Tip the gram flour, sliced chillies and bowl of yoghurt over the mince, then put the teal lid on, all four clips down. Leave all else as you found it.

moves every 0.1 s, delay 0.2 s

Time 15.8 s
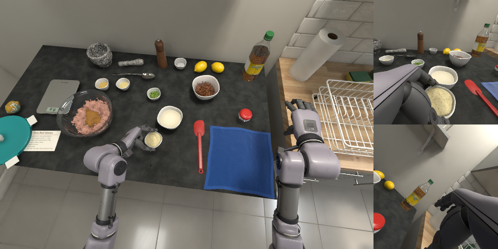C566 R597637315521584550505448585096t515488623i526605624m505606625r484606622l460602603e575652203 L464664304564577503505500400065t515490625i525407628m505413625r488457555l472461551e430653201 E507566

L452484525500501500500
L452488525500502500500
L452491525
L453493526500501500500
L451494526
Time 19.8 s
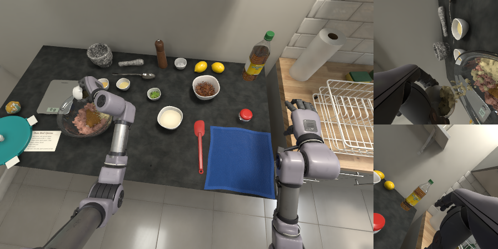C566 R597637315522584550505448585096t515488623i526605624m505606625r484606622l460602603e575652203 L393644348406535501499500400065t515490624i525407628m505413625r488457555l472460551e436647248 E507566

L505504500500501516500
L504502500500500511500
L502501500500500507500
L501500500
hold
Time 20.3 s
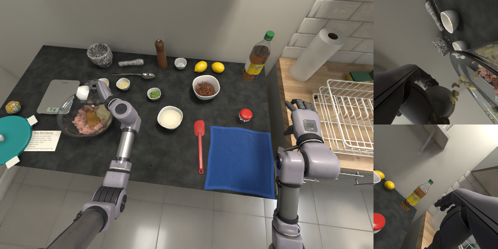C566 R597637315522584550505448585096t515488623i526605624m505606625r484606622l460602603e575652203 L396644348400506502498500400065t515490624i525407628m505413625r488457555l472460551e438648245 E507566

hold
hold
hold
hold
L499499501
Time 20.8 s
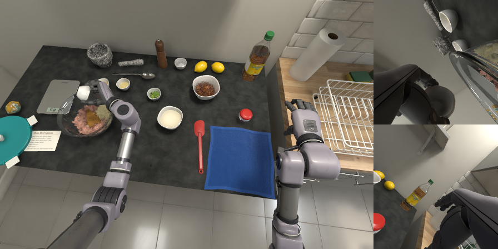C566 R597637315522584550505448585096t515488623i526605624m505606625r484606622l460602603e575652203 L396644348400503502498500400065t515490624i525407628m505413625r488457555l472460551e438648245 E507566

hold
hold
hold
L499499500500500497500
L497498500500500493500
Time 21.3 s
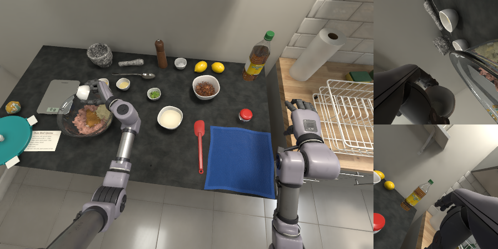C566 R597637315522584550505448585096t515488623i526605624m505606625r484606622l460602603e575652203 L396644349400504502498500400065t515490624i525407628m505413625r488457555l472460551e438648245 E507566

L495496500500500487500
L493495500500500481500
L490494500500499476500
L489495500500499473500
L489495500500500471500
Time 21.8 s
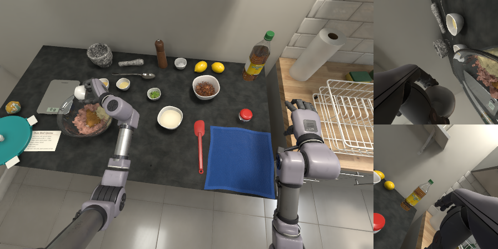C566 R597637315521584550505448585096t515488623i526605624m505606625r484606622l460602603e575652203 L393644348405530501498500400065t515490624i525407628m505413625r488457555l472460551e437647247 E507566

L491496499500500470500
L498496495499500470500
L507496491499500470500
L519496485500500470500
L527496479500499471500
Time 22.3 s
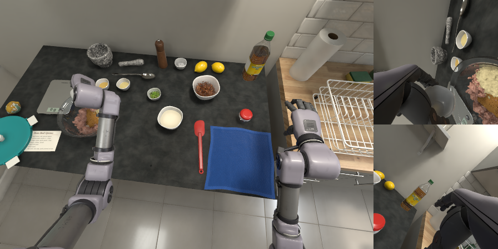C566 R597637316521584550505447585096t515488623i526605624m505606625r484606622l460602603e575652203 L391643347429570501498500400065t515490624i525407628m505413625r488457555l472460551e427644251 E507566

L535498475499499471500
L539500474499499470500
L543504472500499470500
L545507470500498470500
L548511469500498470500
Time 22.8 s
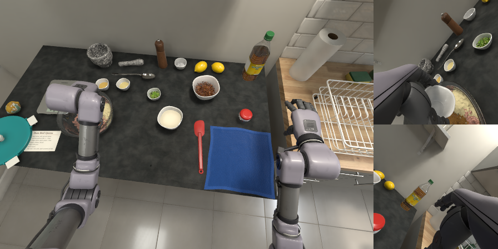C566 R597637316521584550505448585096t515488623i526605624m505606625r484606622l460602603e575652203 L409643335474596501499500400065t515490624i525407628m505413625r488457555l472460551e418643247 E507566

L549513469500498470500
L550517470500498471500
L552521469500498471500
L552526471500498472500
L551530471500498474500
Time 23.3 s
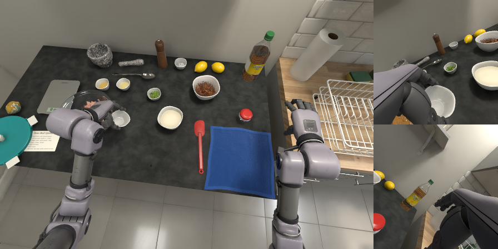C566 R597637315521584550505448585096t515488623i526605624m505606625r484606622l460602603e575652203 L439651318529596501502500400065t515490624i525407628m505413625r488457555l472460551e413649225 E507566

L547534473501498477500
L543537476501498481500
L537538480501499486500
L529537484500499492500
L520534489500499496500
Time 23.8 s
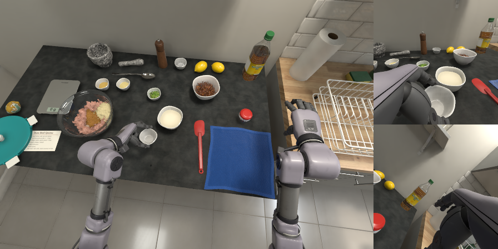C566 R597637315522584550505448585096t515488623i526605624m505606625r484606622l460602603e575652203 L462665305560580503505500400065t515490624i525407628m505413625r488457555l472460551e428653204 E507566

L512529493
L506522497
L502515499
L500510500
L499506500
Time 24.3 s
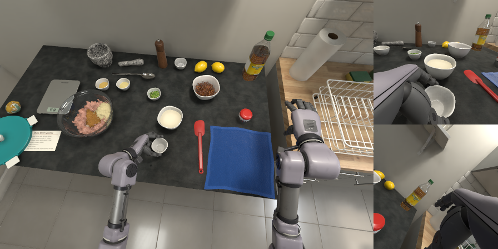C566 R597637315522584550505448585096t515488623i526605624m505606625r484606622l460602603e575652203 L470681301564577504505500400065t515490624i525407628m505413625r488457555l472460551e443653194 E507566

hold
L500501500
hold
hold
L500500500t500488499m500509499
Lt500496500m500503500
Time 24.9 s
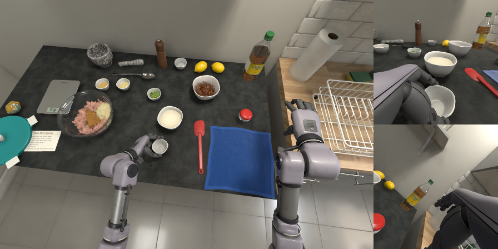C566 R597637315521584550505448585096t515488623i526605624m505606625r484606622l460602603e575652203 L470682301564577504506500400065t515490624i525406628m505413625r488457555l472460551e442653194 E507566

Lt500501500i500499500m500499500
hold
Li500498500m500499500
Lt500501500m500499500
Lt500503500m500497500
L500499500t500509500i501495499m500492500r500501503l500501502
L500496500t500516499i501490497m500489500r500501505l500501504
L500492501t500513500r500501506l500501504
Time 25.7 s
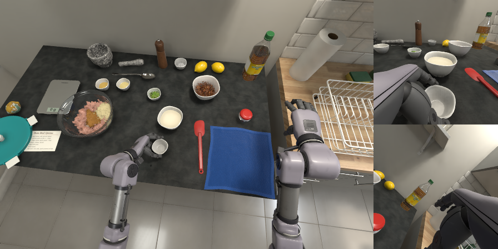C566 R597637315521584550505448585096t515488623i526605624m505606625r484606622l460602603e575652203 L470682301564577504506500400071t515494624i525406628m505409625r488457555l472460551e442653194 E507566

L499484503t500507500i501493498r500501506l500501505
L497476507r500501505l500501504
L493470518500499500500r500501504l500501503
L488469530500497500500t500499500i500498499l500501502
L483471545500496500500
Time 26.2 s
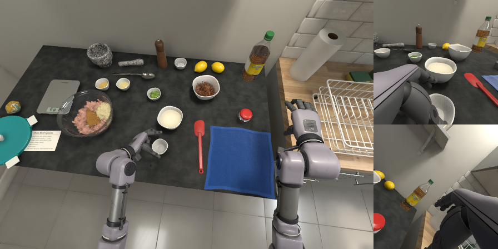C566 R597637315521584550505448585096t515488623i526605624m505606625r484606622l460602603e575652203 L469675303564577504506500400095t515508624i526396625m505399625r489459564l473462558e442654196 E507566

L479477554500496500500
L477483559500496500500
L476488561500496500500
L476493561500496500500
L475497563501496501500
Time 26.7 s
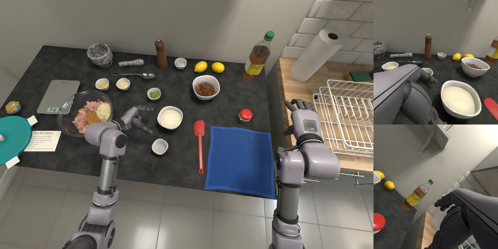C566 R597637316521584550505447585096t515488623i526605624m505606625r484606622l460602603e575652203 L459662329564576508512500401093t515507624i525399626m505399625r489460566l473462559e430653220 E507566

L476502561501495501500
L477508559500495500500i500497499
L480513553500496500500i500498499
L483516544501496501500
L489516530i500499500
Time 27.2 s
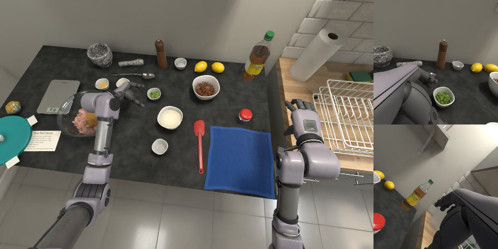C566 R597637315522584550505447585096t515488623i526605624m505606625r484606622l460602603e575652203 L447663361564576512519499402093t515507624i525399626m505399625r489460566l473462559e425644249 E507566

L495514517i500499499
L498509507
L500504502500499500500
hold
hold
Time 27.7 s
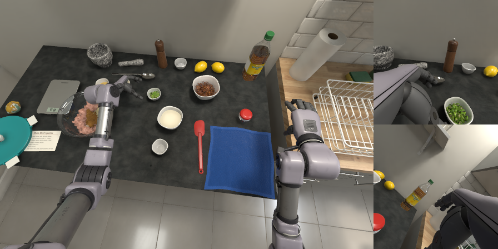C566 R597637316522584550505447585096t515488623i526605624m505606625r484606622l460602603e575652203 L442668373563576514522500402093t515507624i525400625m505399625r489460566l473462559e427637261 E507566

hold
hold
L504502500t500501500i500499500m500499500
L509506501
L517511502
L521514503
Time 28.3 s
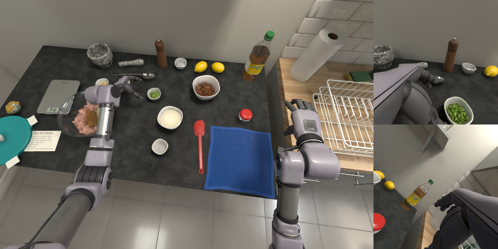C566 R597637315521584550505448585096t515488623i526605624m505606625r484606622l460602603e575652203 L443669373563576514522500403094t515508624i525399625m505399625r489460566l473462559e428638261 E507566

L523517503
L521518503
L517519502
L513517501
L508513501
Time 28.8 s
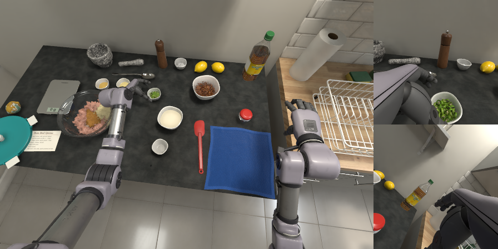C566 R597637315522584550505448585096t515488623i526605624m505606625r484606622l460602603e575652203 L454677374563576514522500403095t515508624i526398625m505398625r489460566l473462559e437638262 E507566

L505508501
L502504500
hold
hold
hold
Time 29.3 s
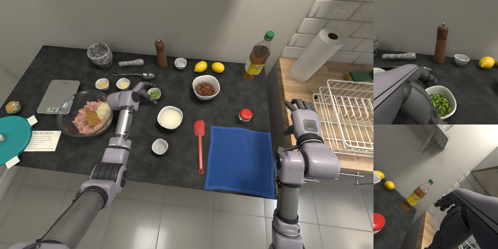C566 R597637315522584550505448585096t515488623i526605624m505606625r484606622l460602603e575652203 L457682374563576514522500403095t515508624i526398625m505398625r489460566l473462559e439638263 E507566

Lt500498500i500503500m500502500
Lt500495500i499506500m500505500
hold
Lt500496500i500505500m500505500
Lt500495500i499505500m500505500
Lt500495500i499505500m500505500
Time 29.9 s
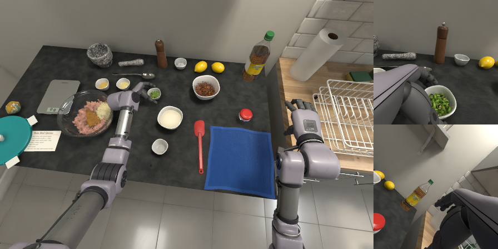C566 R597637315521584550505448585096t515488623i526605624m505606625r484606622l460602603e575652203 L457682374563576514522500403085t515504624i525404625m505403625r489460566l473462559e439638263 E507566

Lt500495500i499505500m500505500
Lt500495500i499505500m500505500
Lt500496500i499505500m500505500
Lt500496500i499505500m500505500
Lt500496500i499505500m500505500
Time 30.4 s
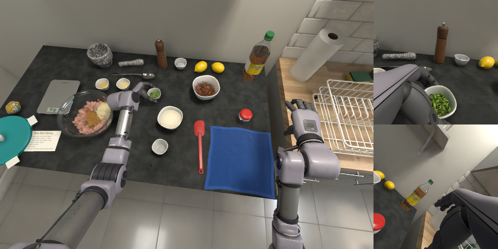C566 R597637315522584550505448585096t515488623i526605624m505606625r484606622l460602603e575652203 L457682374563576514522500403071t515497624i524411625m505410625r489460566l473462559e439638263 E507566

Lt500501500i500500501m500505500
Lt500501500i500499500m500505500
Lm500505500
Lt500496500m500501500
Lt501488500i500503500m500503499r500500498l500500499
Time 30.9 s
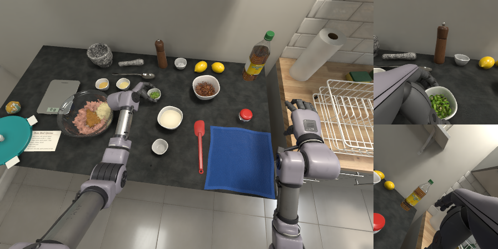C566 R597637315521584550505448585096t515488623i526605624m505606625r484606622l460602603e575652203 L457682374563576514522500403065t515495624i524414626m505418625r489460566l473462559e439638263 E507566

Lt501482499i500507500m500506498r500500497l500500497
Lt501482499i499508500m500509498r500500497
Lt501482499i499510500m500511498r500500497l500500497
L500496501r500500497l500500498
L500492501m500511498r500500497l500500498
L500486500r500500497l500500498
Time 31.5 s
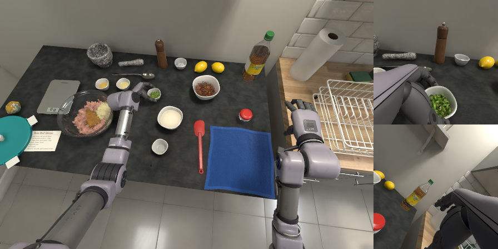C566 R597637315521584550505448585096t515488623i526605624m505606625r484606622l460602603e575652203 L457682374563576514522500403060t515492624i524415626m505418625r489460562l473462556e439638263 E507566

L500481500
L500478500t501481498r500499497l500499498
L500478500
L500483500
L500490500r500499499l500499499
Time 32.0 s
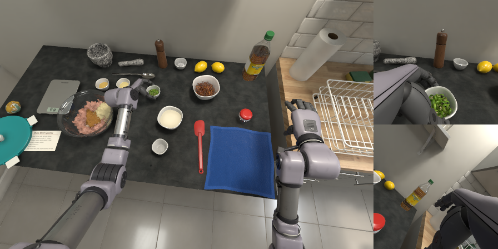C566 R597637316521584550505448585096t515488623i526605624m505606625r484606622l460602603e575652203 L457674374563577515523500403060t515492624i524416626m505419625r488459557l473462553e439638262 E507566

L500495501
hold
Lr500499500l500499499
hold
L499499499
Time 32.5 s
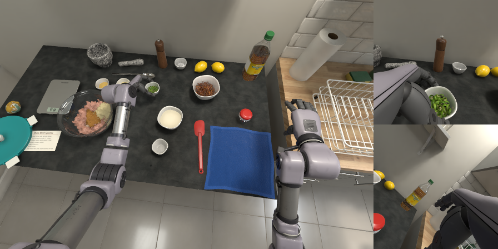C566 R597637316522584550505448585096t515488623i526605624m505606625r484606622l460602603e575652203 L457670375563576514522500403060t514492624i524416626m505419625r488458556l472461552e439638262 E507566

L497495499
L493490497
L484482494
L475476490
L464475487500501500500
L457477484
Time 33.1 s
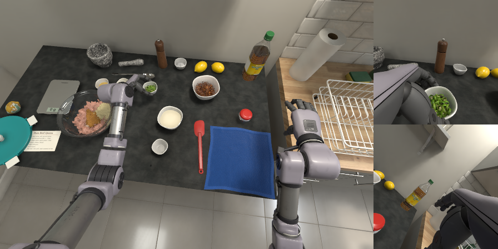C566 R597637315521584550505448585096t515488623i526605624m505606625r484606622l460602603e575652203 L453664373563576515523500403060t514492624i524416626m505419625r488457556l472460551e433639260 E507566

L452480482500501500500
L450485481500501500500
L449488481500501500500
L450490481500501501500
L452492482499501503500
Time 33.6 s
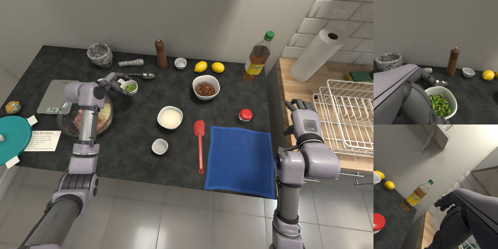C566 R597637315521584550505448585096t515488623i526605624m505606625r484606622l460602603e576652203 L429654364563577514521500402060t514492624i524416626m505419625r488457556l472460551e408636252 E507566

L453494482499501505500
L455494483498501507500
L457493484498501509500
L462493486497501512500
L466493486497500514500
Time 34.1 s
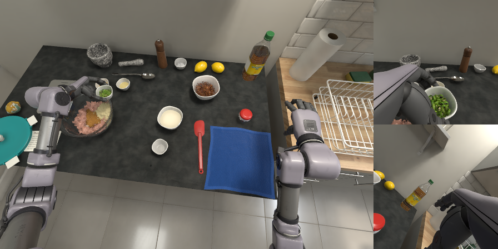C566 R597637315521584550505448585096t515488623i526605624m505606625r484606622l460602603e576652203 L407651355557581512520500402060t514492624i524416626m505419625r488457556l472460551e391629245 E507566

L470494488497500515500
L472494489497500516500
L477494491496500517500
L483495492496500518500t503481498
L490495495496500519500
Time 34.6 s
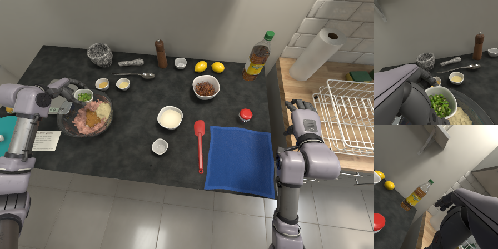C566 R597637315521584550505448585096t515488623i526605624m505606625r484606622l460602603e575652203 L388648348536593507519500402060t514492624i524416626m505419625r488457556l472460551e381621240 E507566

L496497498496500520500
L503497500496501519500
L506498501496501520500
L507499502496500520500t500481499m500509499
L508500502496500520500
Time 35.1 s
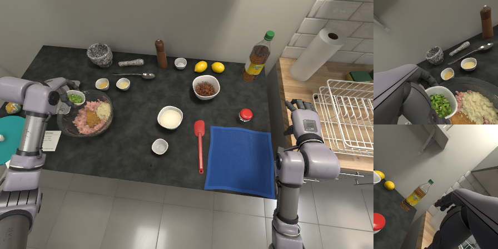C566 R597637315522584550505448585096t515488623i526605624m505606625r484606622l460602603e575652203 L382646345502600500519500402060t516492624i524415626m505419625r488457556l472460551e387626244 E507566

L509499502496500520500
L509499502496500520500
L509500502496500520500
L509500502496500520500
L509499502496500520500
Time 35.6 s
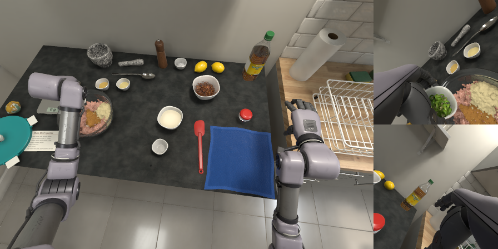C566 R597637315522584550505448585096t515488623i526605624m505606625r484606622l460602603e575652203 L385645346464593493519500402060t515492624i524415626m505419626r488457556l472460551e411637254 E507566

L509499502496500520500
L509499502496500520500
L509500502496500519500
L508500502496500520500
L508500502496500520500
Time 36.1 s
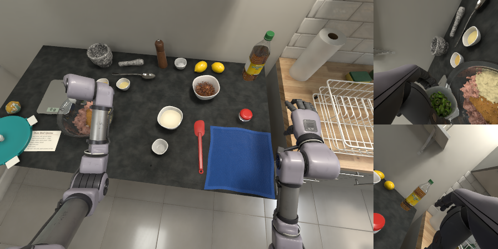C566 R597637315522584550505448585096t515488623i526605624m505606625r484606622l460602603e575652203 L388645346437577488519500402060t515492624i524415626m505419626r488457556l472460551e426640256 E507566

L508501501496500520500
L508502501496500520500
L508503501496500520500
L508503502496501519500
L507504502496501520500
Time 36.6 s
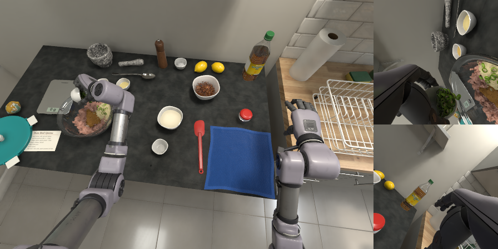C566 R597637315522584550505448585096t515488623i526605624m505606625r484606622l460602603e575652203 L391644347413545483519500402060t515492624i524415626m505419626r488457556l472460551e439643255 E507566

L507504501496500519500
L506504501497500518500
L505503502497500515500
L503502501498500511500
L502501500499500507500
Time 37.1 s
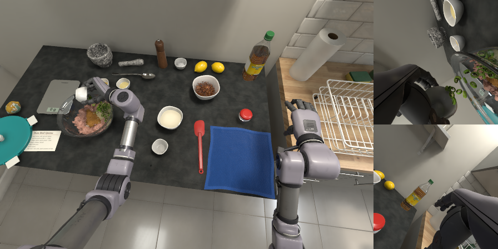C566 R597637315522584550505448585096t515488623i526605624m505606625r484606622l460602603e575652203 L395644348403515481519500402060t515492624i524415626m505419626r488457556l472460551e442643254 E507566

hold
hold
hold
hold
hold
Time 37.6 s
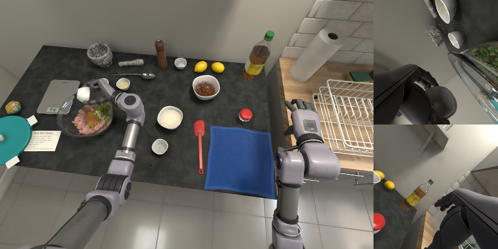C566 R597637315522584550505448585096t515488623i526605624m505606625r484606622l460602603e575652203 L396645348402503481519500402060t515492624i524415626m505419626r488457556l472460551e442643254 E507566

L499499500500500497500
L498498500501500494500
L495496500503500488500
L493495499504500482500
L491494498505500476500
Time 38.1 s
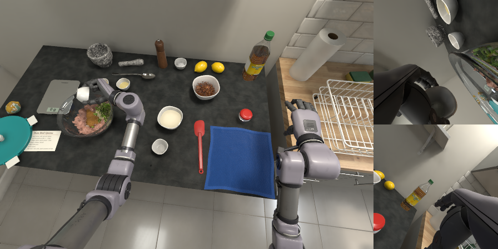C566 R597637315521584550505448585096t515488623i526605624m505606625r484606622l460602603e575652203 L395645348402508481519500402060t515492624i524415626m505419626r488457556l472460551e442643254 E507566

L490495498505500474500
L489495498505500472500
L490496499505500472500
L495496501505500472500
L502496503505499473500
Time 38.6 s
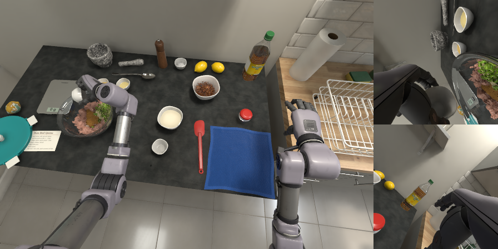C566 R597637315521584550505448585096t515488623i526605624m505606625r484606622l460602603e575652203 L391644347414548483519500402060t515492624i524415626m505419626r488457556l472460551e437642255 E507566

L512495507506499473500
L521495511506500472500
L527497513505500472500
L530499514505500472500
L533502514506499472500
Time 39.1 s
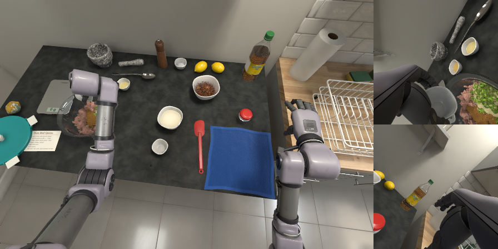C566 R597637315521584550505448585096t515488623i526605624m505606625r484606622l460602603e575652203 L395643350448585490519500402060t515492624i524415626m505419626r488457556l472460551e429638260 E507566

L535504515506499472500
L538508516506499472500
L540511518506499471500
L542515518506499471500
L543519518506499472500
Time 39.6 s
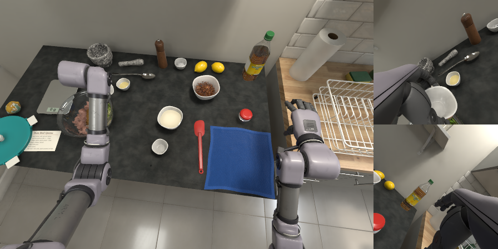C566 R597637315522584550505448585096t515488623i526605624m505606625r484606622l460602603e575652203 L415645358495600499520500402060t515492624i524415626m505419626r488457556l472460551e427635264 E507566

L544525518506499473500
L545530518506499473500
L543535516506499476500
L540540515506499480500
L534542513504499486500
